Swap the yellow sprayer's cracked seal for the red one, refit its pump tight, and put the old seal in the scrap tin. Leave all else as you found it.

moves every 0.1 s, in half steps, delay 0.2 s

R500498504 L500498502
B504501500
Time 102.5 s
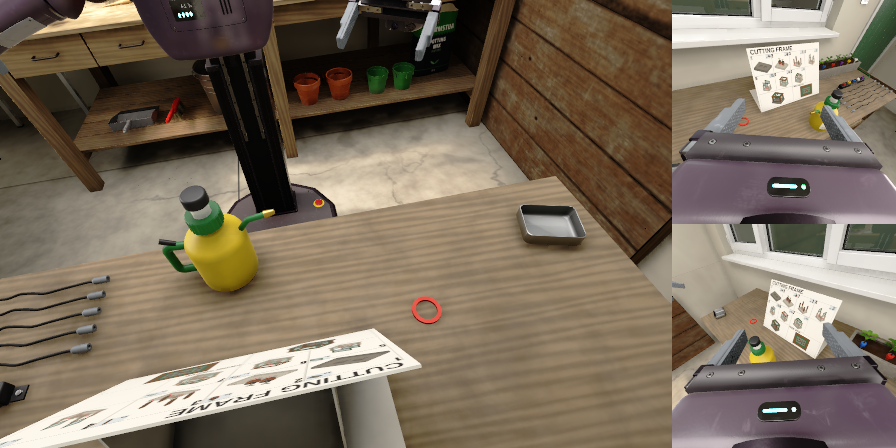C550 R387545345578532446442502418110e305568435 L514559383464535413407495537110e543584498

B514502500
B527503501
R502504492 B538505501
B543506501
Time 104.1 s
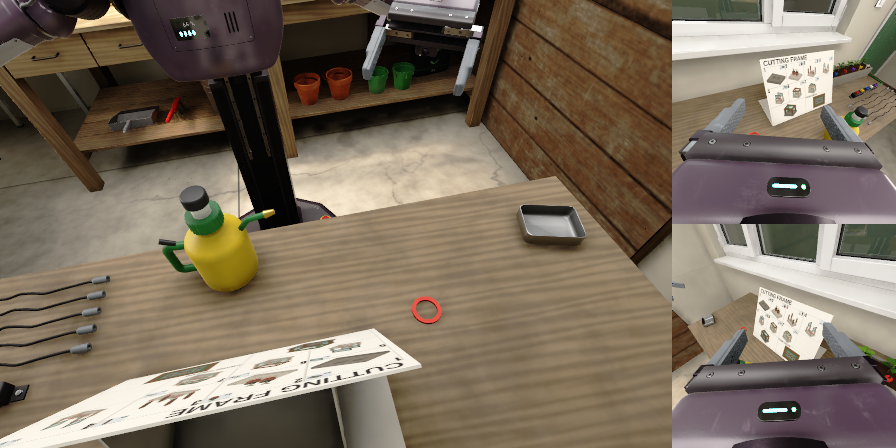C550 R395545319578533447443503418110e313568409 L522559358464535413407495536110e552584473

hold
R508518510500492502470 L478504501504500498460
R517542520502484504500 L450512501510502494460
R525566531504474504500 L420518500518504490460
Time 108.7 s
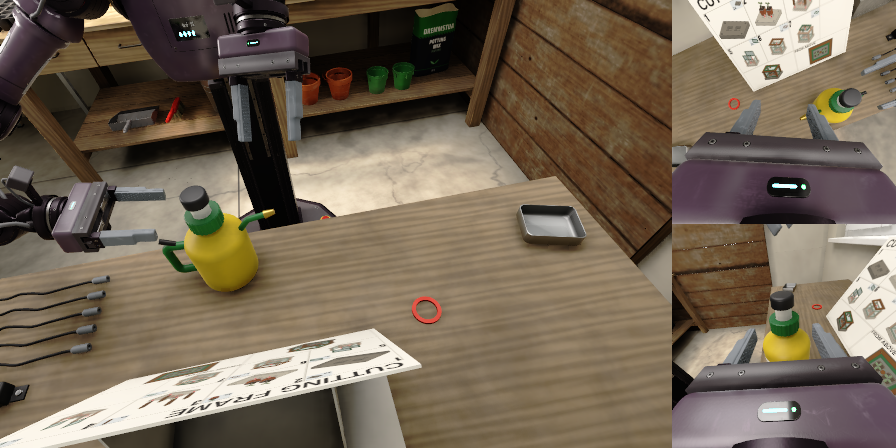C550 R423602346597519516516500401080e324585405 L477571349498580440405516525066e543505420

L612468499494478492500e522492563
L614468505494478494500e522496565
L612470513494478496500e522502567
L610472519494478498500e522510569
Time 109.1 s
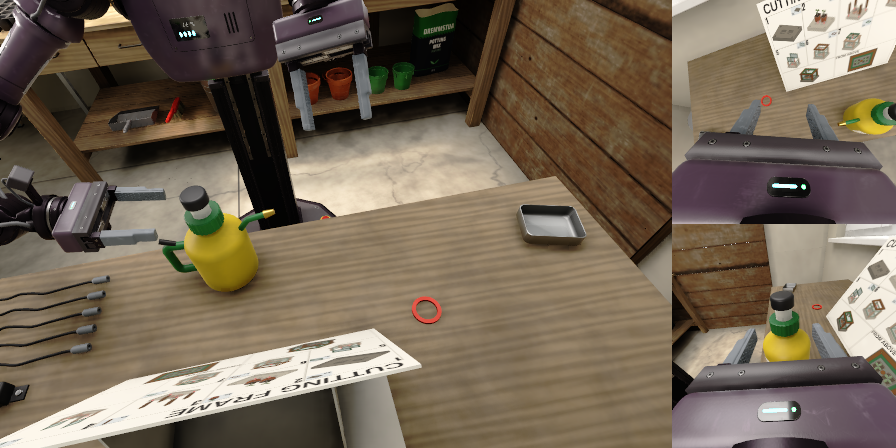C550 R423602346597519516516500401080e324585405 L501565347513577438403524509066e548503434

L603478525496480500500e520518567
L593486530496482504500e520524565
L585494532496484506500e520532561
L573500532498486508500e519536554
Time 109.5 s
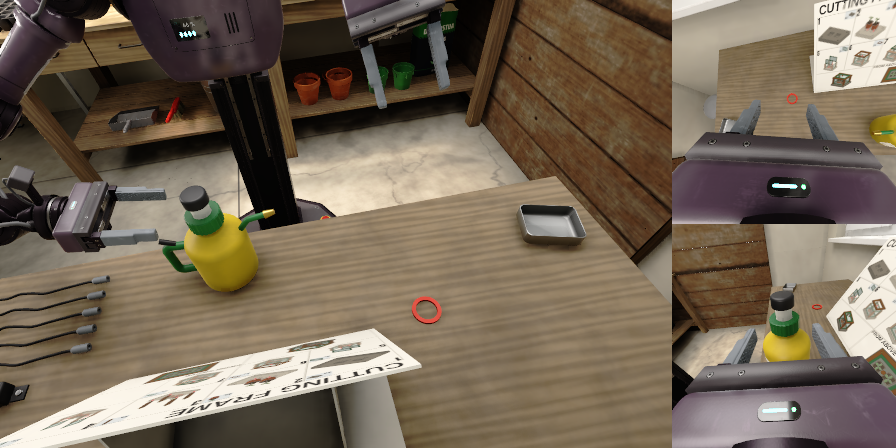C550 R423602346597519516516500401080e324585405 L525560351523575438403524493066e554505450

L559508529500490512500e517542546
L545516527500494514500e517550538
L533522523498496514500e515554530
L518524516498500514500e513554522
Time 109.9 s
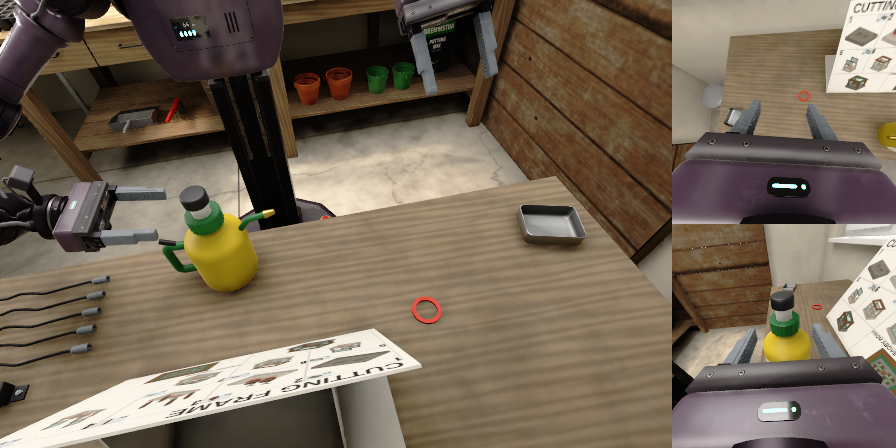C550 R423602346597519516516500401080e324585405 L540561358522576438402515485066e559515464

L504526510500504514500e512552510
L494528502500508514500e512556502
L484530496500512512500e510554492
L474528491500516510500e510554484
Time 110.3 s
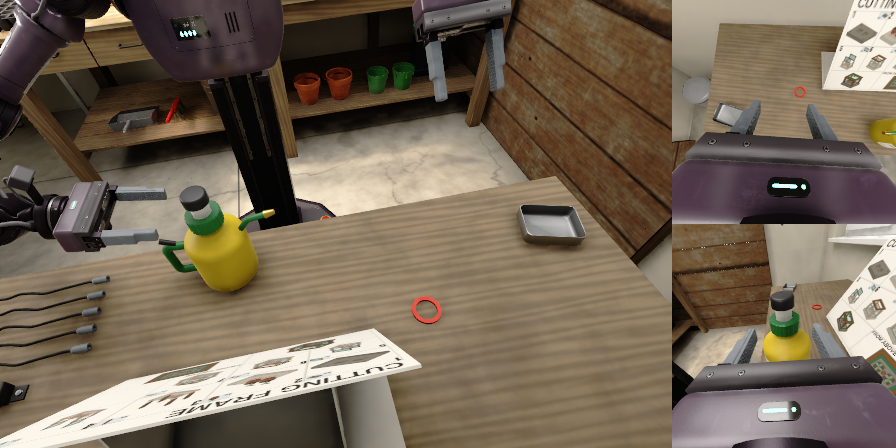C550 R423602346597519516516500401080e324585405 L543567360512577437401504486066e562528469

L464524489500518508500e507552478
L456520487498520508500e505548472
Re502502498 L450518485500522506500e505544466
L446514483500522504500e503540458
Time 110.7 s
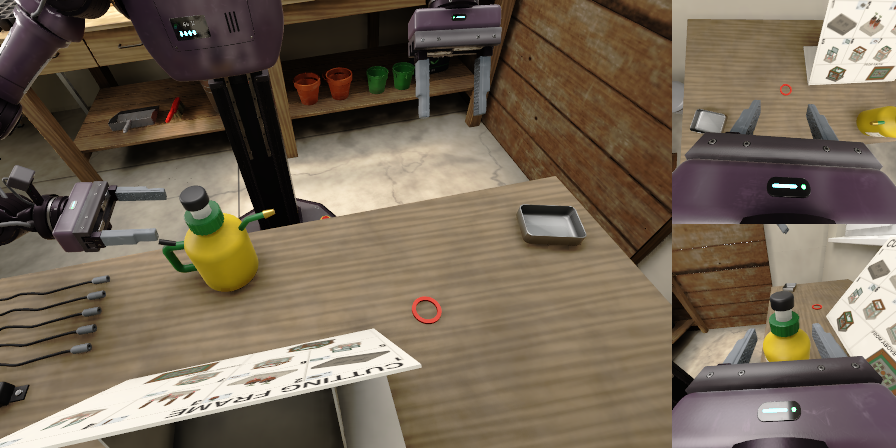C550 R423602346597519516516500401080e324584405 L536573357498577437400496499066e564540466

L439508478498526502500e501536448
L440508481498524500500e499528452
L446504485498522498500e499520460
L448502489498520498500e497516460
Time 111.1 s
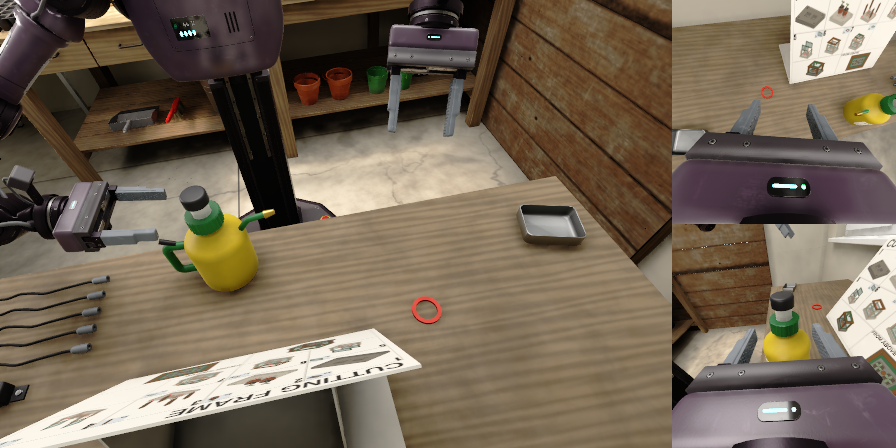C550 R423602346597519516516500401080e324585405 L524576352485577438402494517066e565549458

L452500489498518496500e497512460
L458500491498518496500e495506462
L464498493498516496500e495504466
L468498495500512498500e497502474
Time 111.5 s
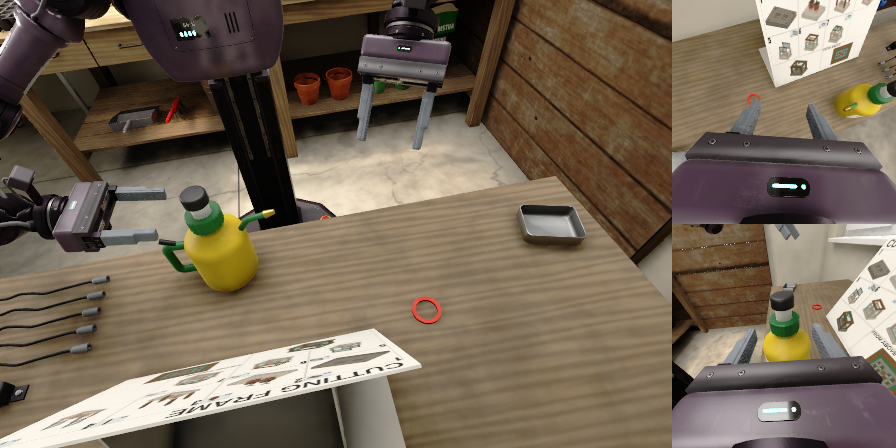C550 R423602346597519516516500401080e324585405 L514576349477576439405497532066e564551449

L474498497500510498500e497502476
L482498500498508498500e496502484
L488498500498506498500e498502490
hold
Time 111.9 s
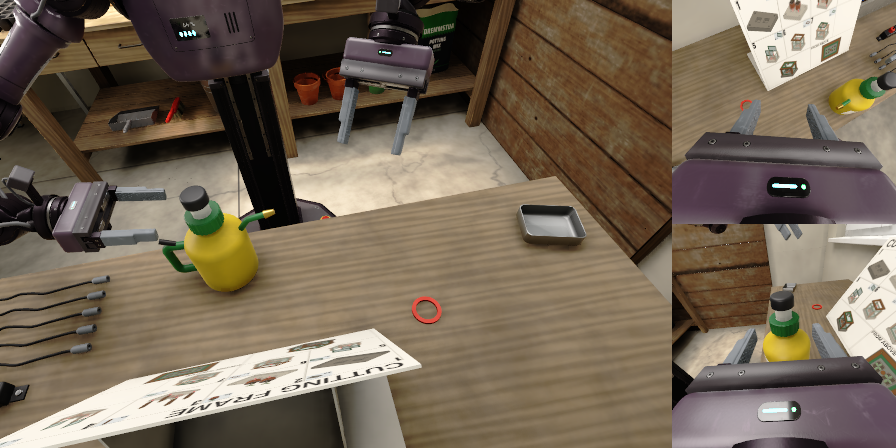C550 R423602346597519516516500401080e324585405 L507576347474577442408499540066e563552444

L498498502
hold
hold
hold
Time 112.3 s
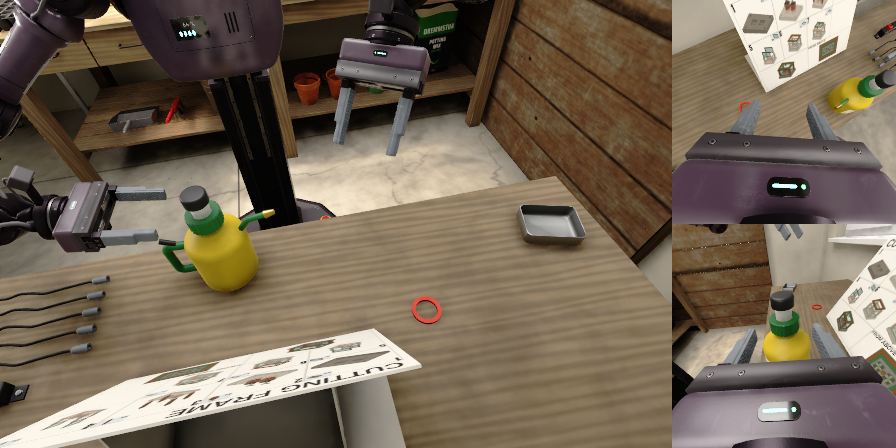C550 R423602346597519516516500401080e324585405 L506576347473577442409500542066e563552443

hold
hold
L498498502
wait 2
L480500505502500498500e497496480
L454500511e493492466
L424500516504500498500e487486446
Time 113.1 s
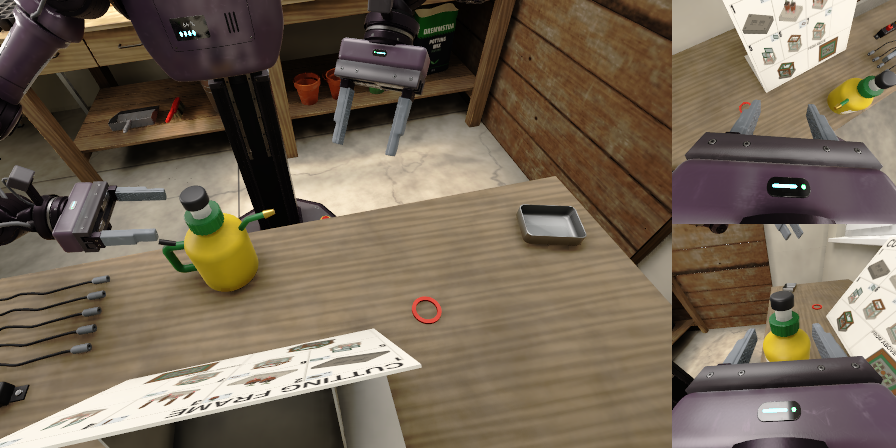C550 R423602346597519516516500401080e324585405 L506576347473577442409500542066e563552442

L403502520506500498500e480474427
L391502521508500496500e472456413
L385500521508500496500e460440409
L385500523506502496500e450428413
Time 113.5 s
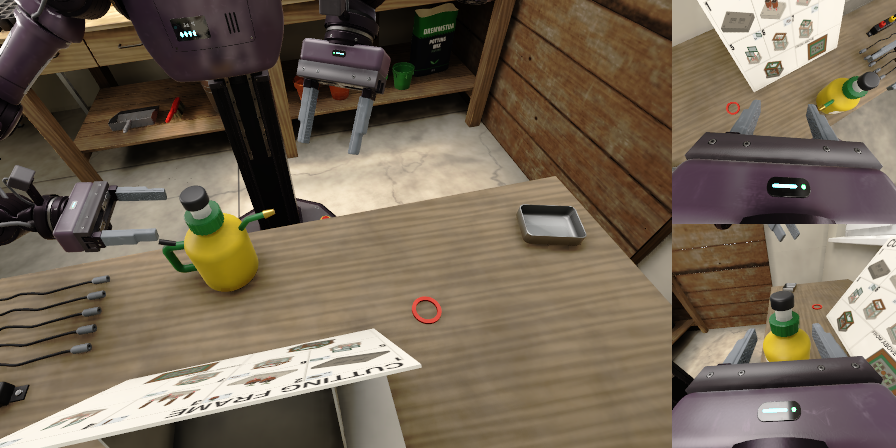C550 R423602346597519516516500401080e324585405 L491577350474579444409500542066e561548432

L387500525506502498500e438414422
L387500525508500498500e428402430
L393504523508500496500e413400440
L408510514506500498500e417418456
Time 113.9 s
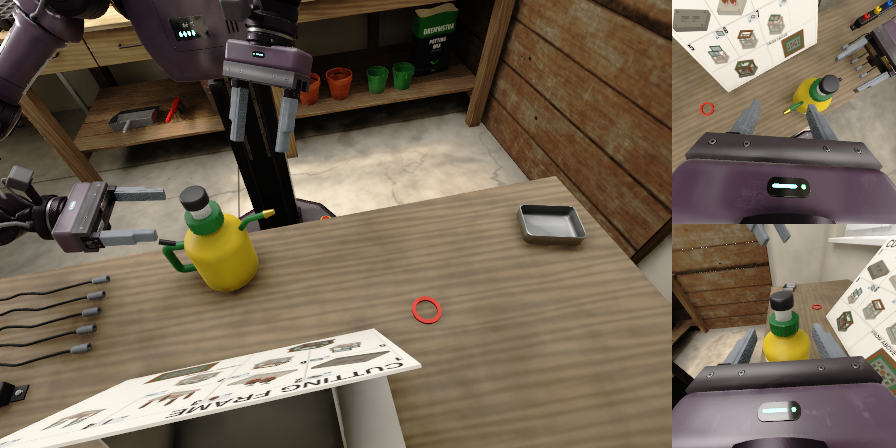C550 R423602346597519516516500401080e324584405 L465577354476582449410500543066e550532413

L428518504504500500500e429444468
L456522497502500500500e455478475
L480522494e476502481
L494514496
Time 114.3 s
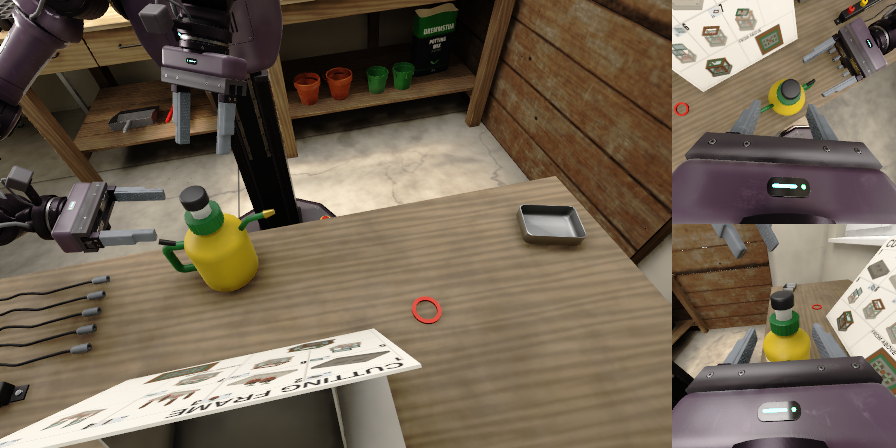C550 R423602346597519516516500401080e324585405 L444580357478585453409500542066e532513402

hold
hold
hold
R520504506 L498514494
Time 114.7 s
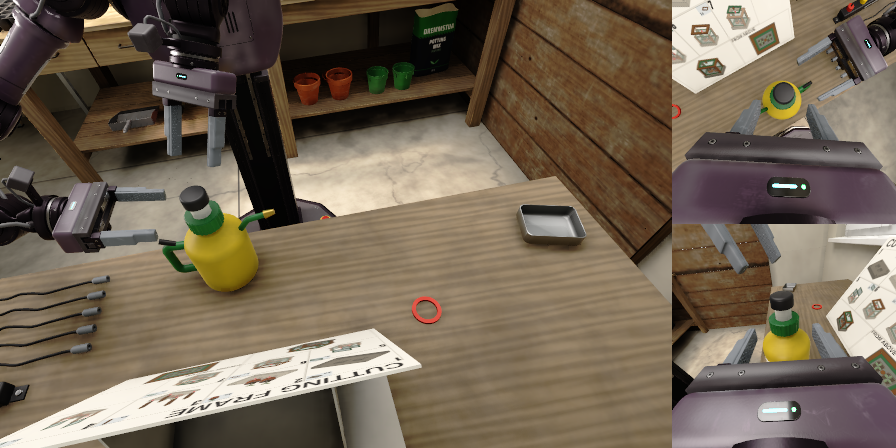C550 R423602346597519516516500401080e324585405 L442583355478586453409500542066e528513400

R540510509 L494530486
R550514509 L493540480
R552516509 L493542478
R552516511e532528489 L491542480
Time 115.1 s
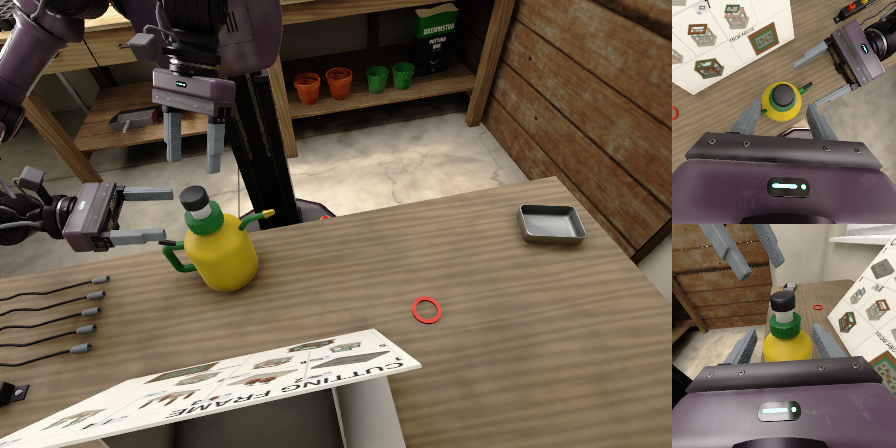C550 R427603347597519516516500401080e326586405 L440587354478586453409500542066e527515398

R548512509 L490538484
R536510509 L494528488
R524506507 L496518492
R514502504 L498508498
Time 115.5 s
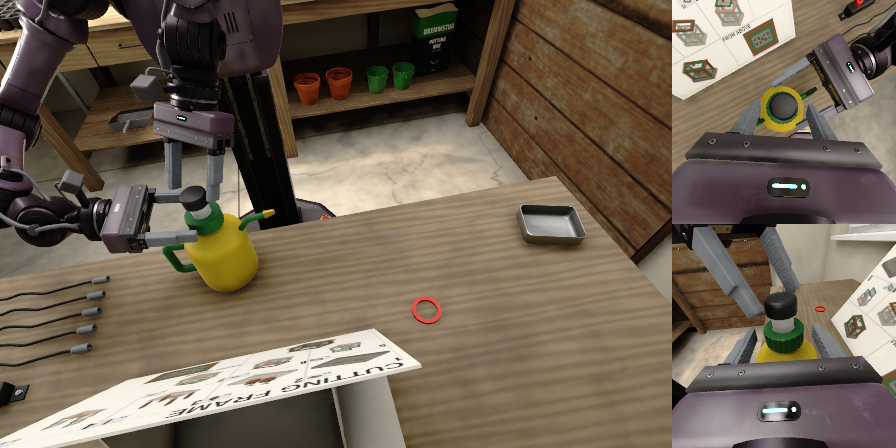C550 R438607348597519516516500401080e332592403 L438596349478586453409500542066e524520394

hold
hold
R500498504
hold
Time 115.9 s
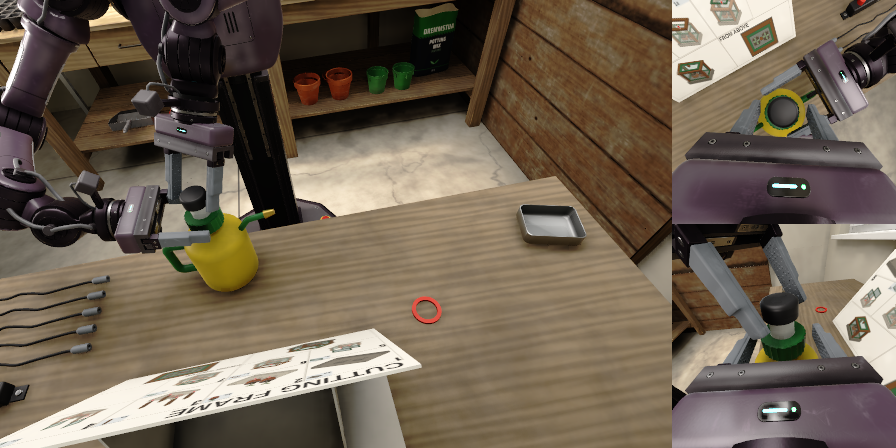C550 R441608349597519516516500401080e333593402 L437599347478586453409500542066e523522393

hold
hold
L504498502
hold
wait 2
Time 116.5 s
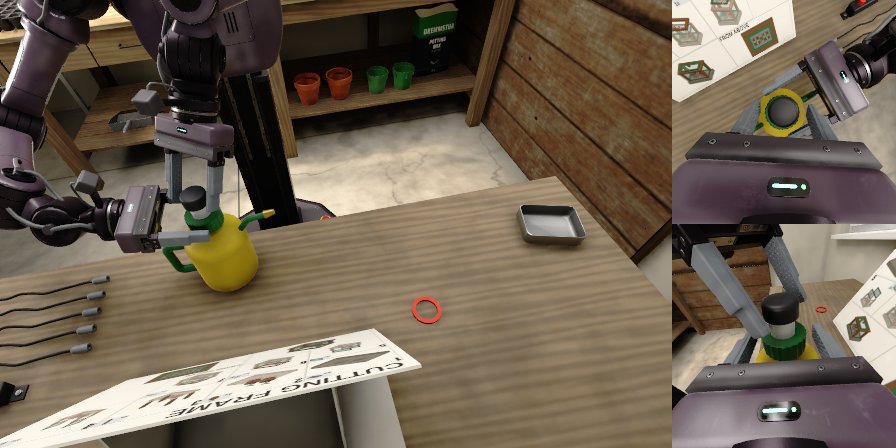C550 R441608349597519516516500401080e333593403 L438599347478586453409500542066e524522393

R502498502500500500460 L502498502500500500460
R502498502500500500460 L502498502500500500460
R502500502500500500460 L502498502500500500460
hold
R502498504500500500460 L500500502500500500460
R500498504500500500460 L500500502500500500460
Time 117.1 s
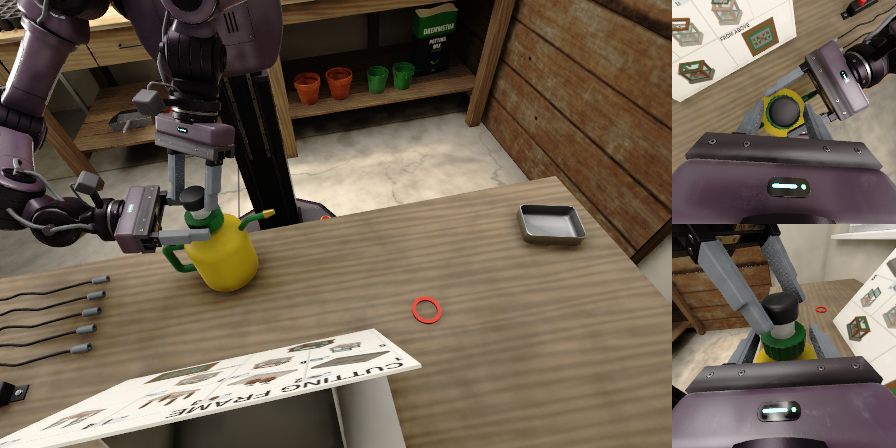C550 R441608349597519516516500401065e333593402 L438599347478586453409500542050e524522393

R502498504500500500490 L500500502500500500490
R502498504500500500490 L502500502500500500490
R502498504500500500490 L502486502500500500490
L502464502
R500500502 L500436502
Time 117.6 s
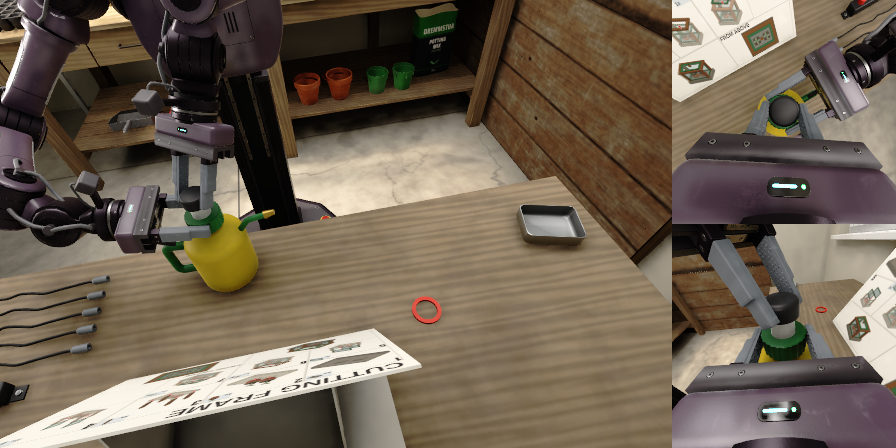C550 R441608349597519516516500401059e333593403 L438599347478586453409500542040e524522393

L500416502e505458520
L500400504
L502398504
L504406502e499458524
